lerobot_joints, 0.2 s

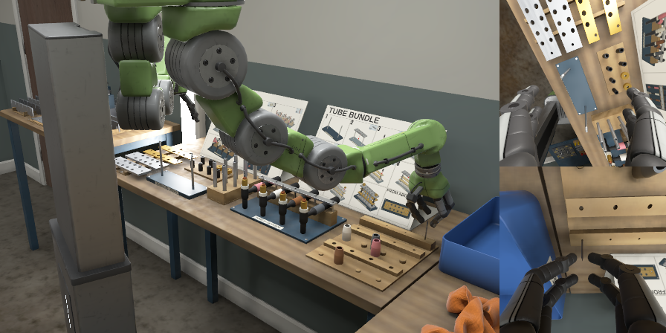R joints 0 33 15 50 157 95 44, 713 -174 938, 33 10 -94, -29 96 0, 15, tips 18 -16 147, 18 16 147, -18 16 146, -18 -15 146. L joints 61 -4 79 43 109 161 -137, 301 588 1069, 0 0 -100, 100 -9 0, 126, tips 18 74 147, 18 -74 147, -18 -74 147, -18 74 147. Torso joints 804. Base. Camera -263 -995 1529, 44 82 -35, 88 -48 0
{"right_j1.pos": 0.3, "right_j2.pos": 33.2, "right_j3.pos": 15.2, "right_j4.pos": 50.3, "right_j5.pos": 157.1, "right_j6.pos": 95.3, "right_j7.pos": 44.1, "right_grip.pos": 12, "right_thumb_x.pos": 18.3, "right_thumb_y.pos": -15.8, "right_thumb_z.pos": 147.1, "right_index_x.pos": 18.4, "right_index_y.pos": 15.7, "right_index_z.pos": 146.6, "right_middle_x.pos": -18.4, "right_middle_y.pos": 16.0, "right_middle_z.pos": 146.1, "right_ring_x.pos": -18.4, "right_ring_y.pos": -15.4, "right_ring_z.pos": 146.2, "left_j1.pos": 60.7, "left_j2.pos": -4.3, "left_j3.pos": 79.1, "left_j4.pos": 42.7, "left_j5.pos": 108.9, "left_j6.pos": 160.6, "left_j7.pos": -136.9, "left_grip.pos": 100, "left_thumb_x.pos": 18.4, "left_thumb_y.pos": 74.0, "left_thumb_z.pos": 146.6, "left_index_x.pos": 18.4, "left_index_y.pos": -74.1, "left_index_z.pos": 146.5, "left_middle_x.pos": -18.4, "left_middle_y.pos": -74.1, "left_middle_z.pos": 146.5, "left_ring_x.pos": -18.4, "left_ring_y.pos": 74.1, "left_ring_z.pos": 146.5, "t1.pos": 804.2, "forward.pos": 0.0, "left.pos": 0.0, "turn_left.pos": 0.0}

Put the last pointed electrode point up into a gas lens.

{"right_j1.pos": 0.3, "right_j2.pos": 33.4, "right_j3.pos": 14.3, "right_j4.pos": 49.8, "right_j5.pos": 157.9, "right_j6.pos": 93.4, "right_j7.pos": 44.8, "right_grip.pos": 12, "right_thumb_x.pos": 18.3, "right_thumb_y.pos": -15.8, "right_thumb_z.pos": 147.1, "right_index_x.pos": 18.4, "right_index_y.pos": 15.6, "right_index_z.pos": 146.5, "right_middle_x.pos": -18.4, "right_middle_y.pos": 16.1, "right_middle_z.pos": 146.1, "right_ring_x.pos": -18.4, "right_ring_y.pos": -14.7, "right_ring_z.pos": 146.2, "left_j1.pos": 60.7, "left_j2.pos": -4.4, "left_j3.pos": 79.1, "left_j4.pos": 42.7, "left_j5.pos": 108.9, "left_j6.pos": 160.6, "left_j7.pos": -137.0, "left_grip.pos": 100, "left_thumb_x.pos": 18.4, "left_thumb_y.pos": 74.0, "left_thumb_z.pos": 146.6, "left_index_x.pos": 18.4, "left_index_y.pos": -74.1, "left_index_z.pos": 146.5, "left_middle_x.pos": -18.4, "left_middle_y.pos": -74.1, "left_middle_z.pos": 146.5, "left_ring_x.pos": -18.4, "left_ring_y.pos": 74.1, "left_ring_z.pos": 146.5, "t1.pos": 804.2, "forward.pos": 0.1, "left.pos": 0.0, "turn_left.pos": 0.0}
